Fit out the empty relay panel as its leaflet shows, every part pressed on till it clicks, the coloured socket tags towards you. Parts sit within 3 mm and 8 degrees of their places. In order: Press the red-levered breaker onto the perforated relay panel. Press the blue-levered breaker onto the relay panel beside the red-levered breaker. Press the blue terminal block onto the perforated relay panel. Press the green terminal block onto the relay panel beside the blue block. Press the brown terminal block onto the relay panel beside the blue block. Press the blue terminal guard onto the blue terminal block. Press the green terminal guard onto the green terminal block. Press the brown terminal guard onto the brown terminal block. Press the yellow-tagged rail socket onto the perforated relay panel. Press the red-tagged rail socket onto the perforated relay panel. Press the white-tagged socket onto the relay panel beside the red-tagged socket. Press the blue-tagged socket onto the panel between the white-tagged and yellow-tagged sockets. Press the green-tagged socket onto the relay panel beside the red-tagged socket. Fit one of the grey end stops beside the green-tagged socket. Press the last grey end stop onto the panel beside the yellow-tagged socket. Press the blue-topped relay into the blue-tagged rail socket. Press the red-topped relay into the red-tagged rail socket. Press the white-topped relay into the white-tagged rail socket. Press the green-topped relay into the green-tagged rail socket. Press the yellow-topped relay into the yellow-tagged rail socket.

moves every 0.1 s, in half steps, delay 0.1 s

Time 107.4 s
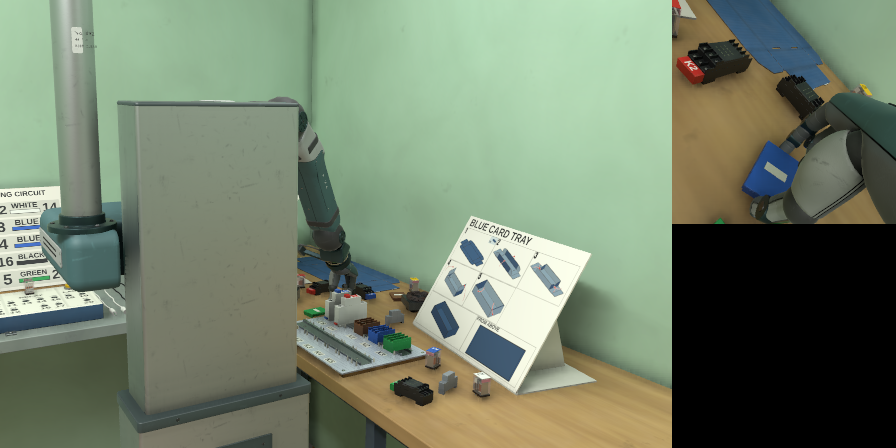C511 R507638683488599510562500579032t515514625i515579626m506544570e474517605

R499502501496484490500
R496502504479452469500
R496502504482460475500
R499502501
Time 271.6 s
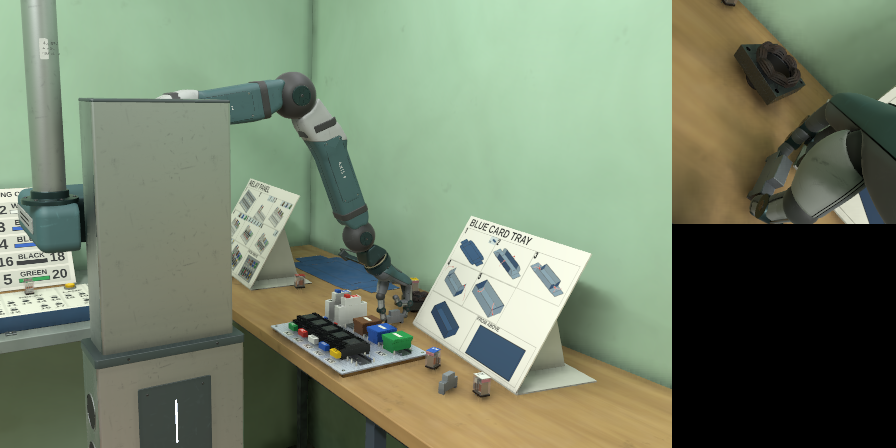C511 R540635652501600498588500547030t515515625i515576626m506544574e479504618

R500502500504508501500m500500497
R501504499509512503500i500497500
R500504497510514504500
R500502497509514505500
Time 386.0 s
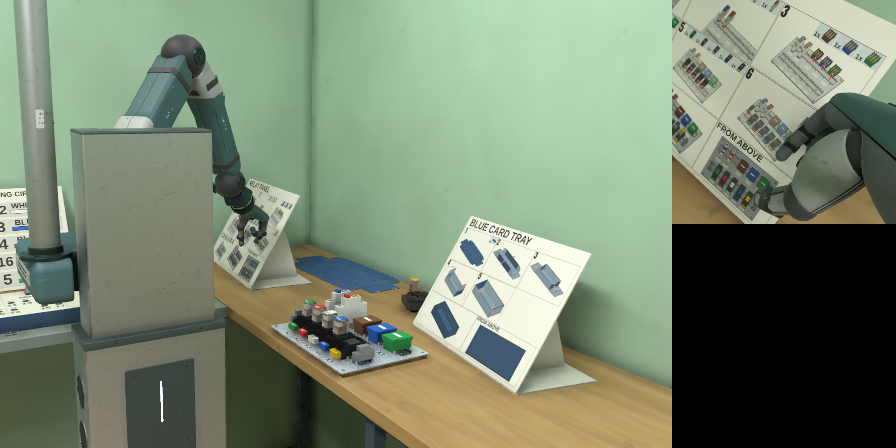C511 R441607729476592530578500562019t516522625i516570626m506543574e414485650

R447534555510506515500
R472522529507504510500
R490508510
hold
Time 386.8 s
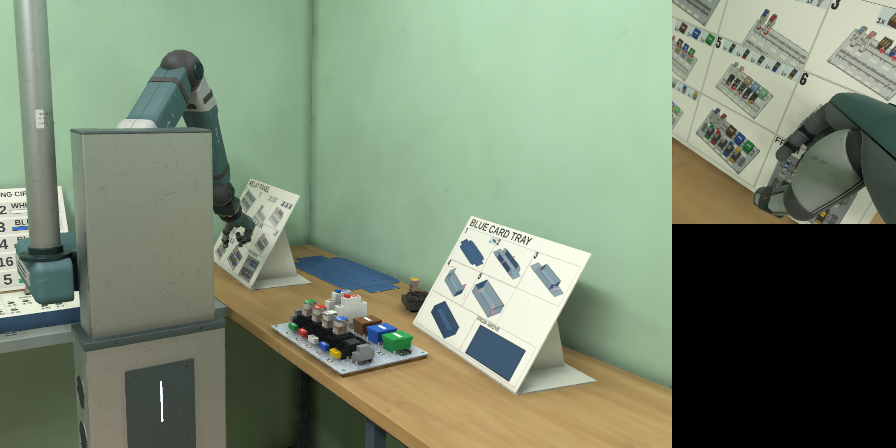C511 R429613742466586538581505559019t516522625i516570626m506543574e411492659

B486500500
B472500499
B458500499
B448500499
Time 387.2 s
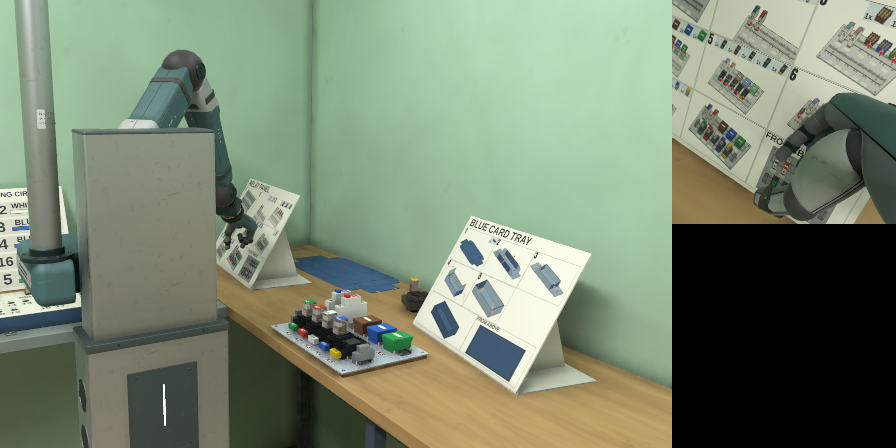C511 R432613737467586538581505559019t516522625i516570626m506543574e415492654

B443500499
B443500498
B447500498
B455500499
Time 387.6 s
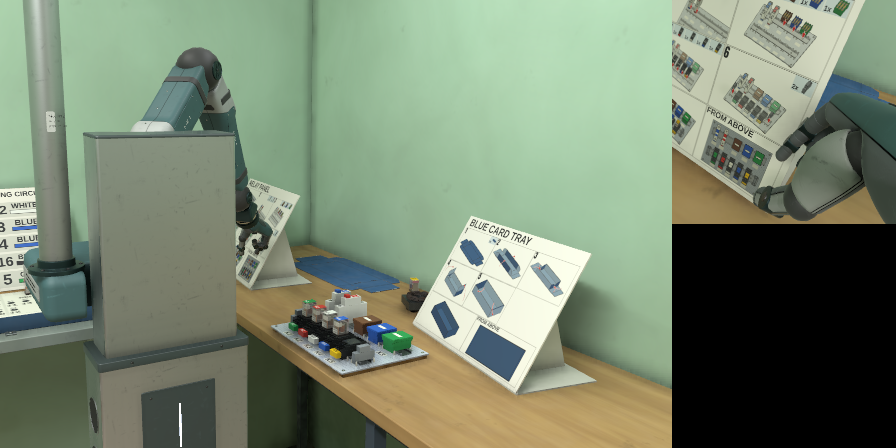C511 R446612716467586539581505558019t516522625i516570626m506543574e427492634

B467500499
B482500499
B495500497
B500500490
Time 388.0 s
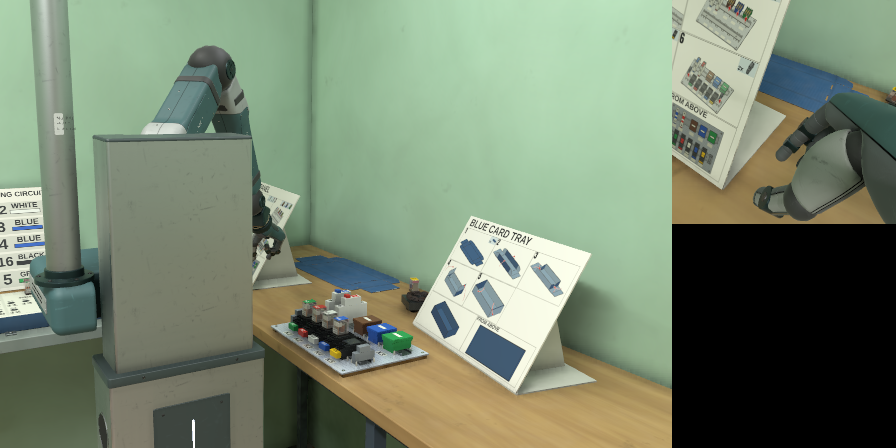C511 R454612703467586539581505558019t516522625i516570626m506543574e435492621

B501500479
B500500466
R503500500 B500500455
B500500446
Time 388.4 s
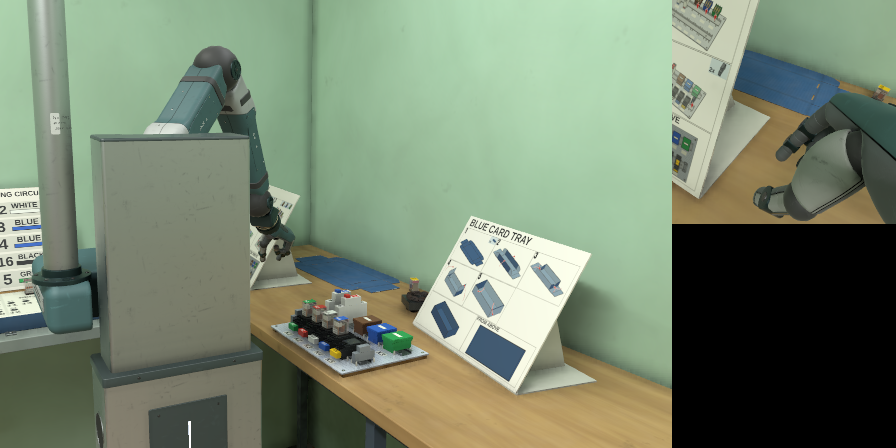C511 R463612701469586541585505553019t516522625i516570626m506543574e439492620

R501500498 B500500438
B500500431
B500500427
B500500424
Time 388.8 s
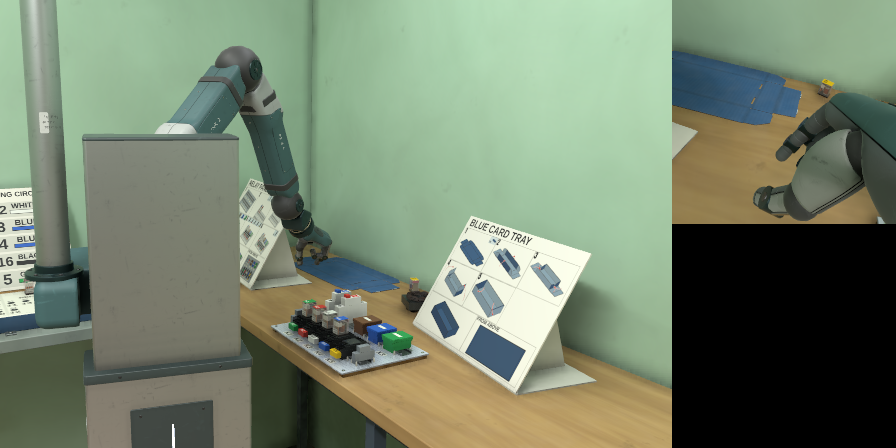C511 R490612691477586546593505537019t516522625i516570626m506543574e452492616

R502500501 B500500422
B500500423
B500500424
B500500429
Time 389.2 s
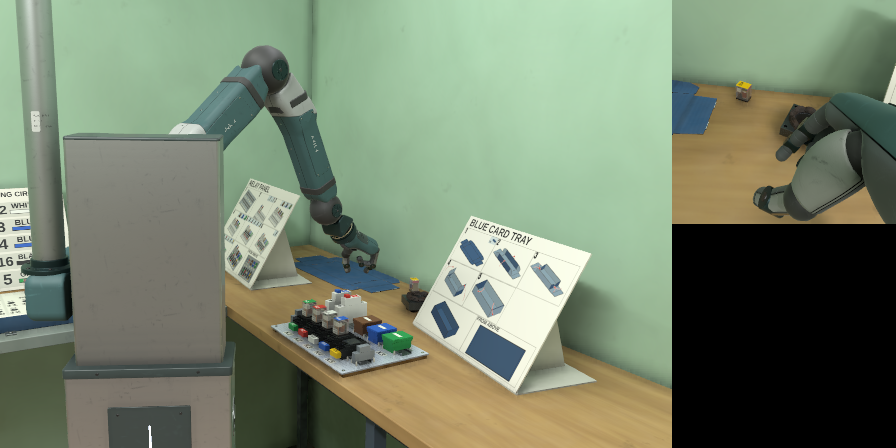C511 R521612672488586550599505514019t516522625i516570626m506543574e466492608

B500500435
B500500442
R498500500 B500500450
B500500461
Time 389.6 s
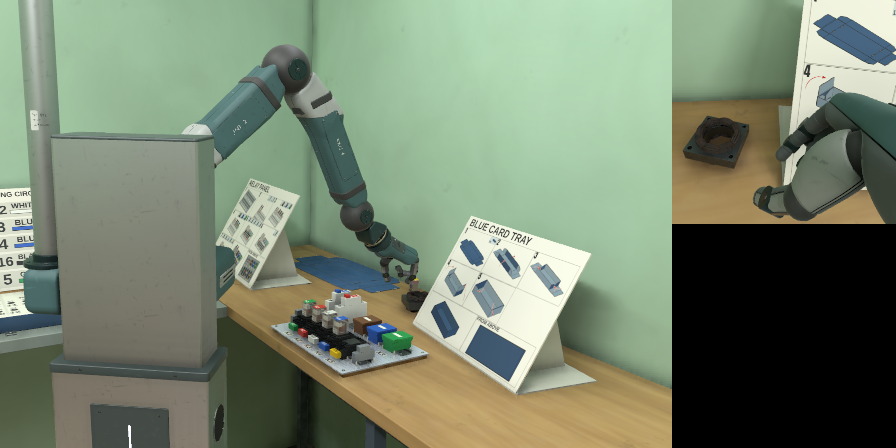C511 R543612650498586551600505494019t516522625i516570626m506543574e477492598

B500500472
B500500483
R498500502
hold
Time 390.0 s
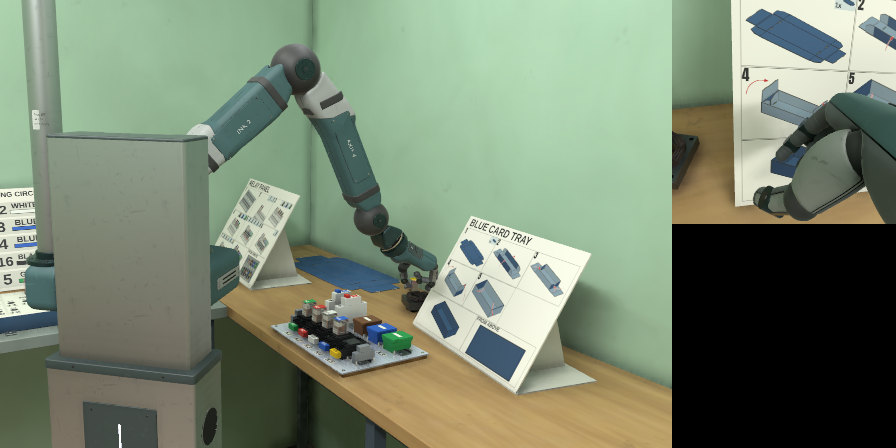C511 R552612638503586551599505485019t516522625i516570626m506543574e481492593

hold
hold
R500504530500494500500
R499508562500488500500
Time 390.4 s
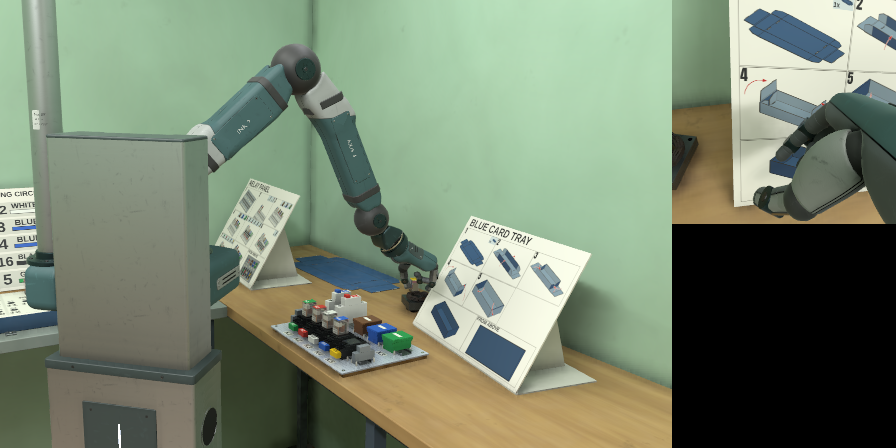C511 R552613639503586551599505485019t516522625i516570626m506543574e481492593

R497512594500484500500
R499512612500482500500
R507512624500482500500
R516510628500484500500
